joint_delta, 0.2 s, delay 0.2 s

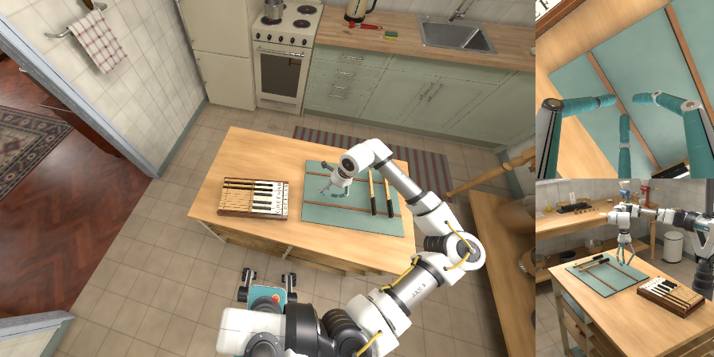R joints 114 55 -94 95 -82 95 -77, 569 -242 108, 4 2 -100, 46 -89 1, 26, tips 0 -20 199, 17 10 199, -17 10 199. Torso joints 226. Base. Camera 184 -1 909, 47 5 -88, 10 -99 0

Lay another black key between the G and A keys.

R516587481425484534570501t500500500i500500500m500500500 T499
